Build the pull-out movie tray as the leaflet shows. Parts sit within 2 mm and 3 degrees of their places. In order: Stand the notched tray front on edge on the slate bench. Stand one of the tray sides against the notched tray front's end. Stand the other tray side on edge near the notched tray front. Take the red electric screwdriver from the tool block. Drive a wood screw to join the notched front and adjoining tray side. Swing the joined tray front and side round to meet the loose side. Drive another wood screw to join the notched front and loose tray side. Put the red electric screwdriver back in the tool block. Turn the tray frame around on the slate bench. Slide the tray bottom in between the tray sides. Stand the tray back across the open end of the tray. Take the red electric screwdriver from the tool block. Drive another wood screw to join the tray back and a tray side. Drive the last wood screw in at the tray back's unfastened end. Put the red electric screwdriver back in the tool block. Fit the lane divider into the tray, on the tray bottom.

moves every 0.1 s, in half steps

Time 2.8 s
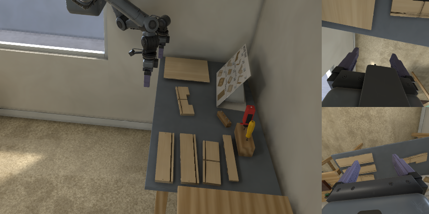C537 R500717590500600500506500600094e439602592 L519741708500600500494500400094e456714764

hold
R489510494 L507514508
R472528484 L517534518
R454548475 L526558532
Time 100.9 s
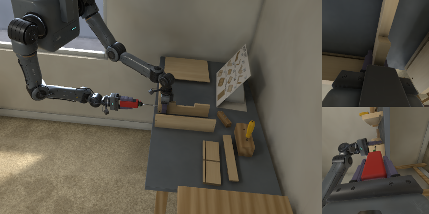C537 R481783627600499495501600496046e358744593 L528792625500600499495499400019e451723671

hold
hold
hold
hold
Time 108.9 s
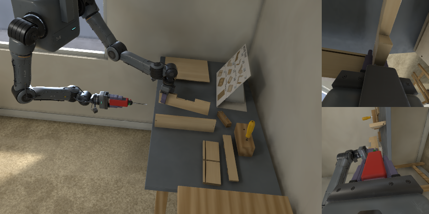C537 R466777621600500494499600498046e343743584 L527779634489599501464497407019e453721670

L510488550504540501500e506508532
L512490557504544498500e499520542
L513494562502546497500e493522545
L516496565500548497500e495520544
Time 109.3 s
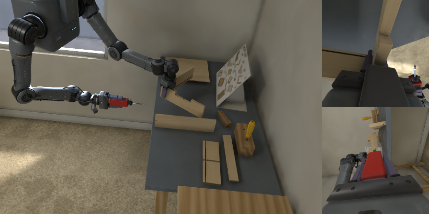C537 R466777621600500495499600497046e343743584 L528778646489599506434497425019e453724678

L520496566500548497500
L524496564502548497500
L524496558502546497500
L522496550501544496500
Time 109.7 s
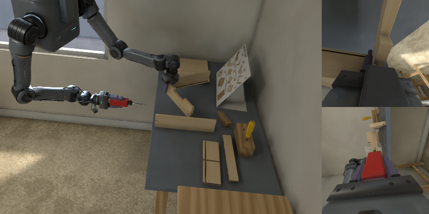C537 R466777621600500495499600497046e342743584 L532778660491599509410496456019e453726686

L519496542499538494500
L512496534499534494500
L503498525501530496500
L497498518501528496500
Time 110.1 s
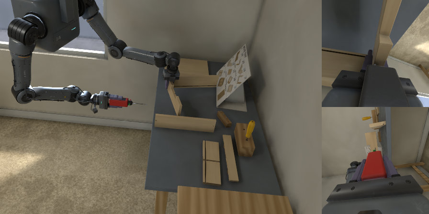C537 R466777621600500495499600497046e342743584 L534778668495599511402497483019e452728690

L488498509500522497500
L482498504498518496500
L480502500498514496500
L477506497498512499500
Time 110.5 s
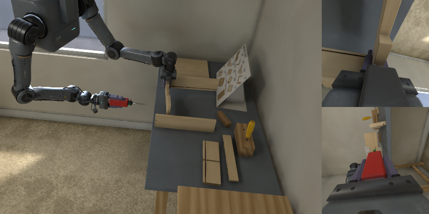C537 R466777621600500495499600497046e342743584 L530778669498599512400498499019e447732693

L476512495498510499500
L478520493500506497500
L478532493500504497500
L479540494497504498500
